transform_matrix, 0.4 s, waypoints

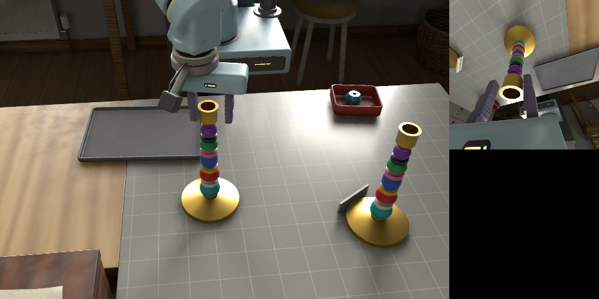R 711 -74 210, 0 0 -100, -21 -98 0, 44. Camera 1293 -91 656, -74 8 -67, 10 100 0
matrix: 0.977 -0.215 0.000 0.711 -0.215 -0.977 0.005 -0.074 -0.001 -0.005 -1.000 0.210; gripper: 0.044

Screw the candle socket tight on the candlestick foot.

matrix: 0.895 0.445 -0.002 0.723 0.445 -0.895 0.003 -0.076 -0.001 -0.004 -1.000 0.211
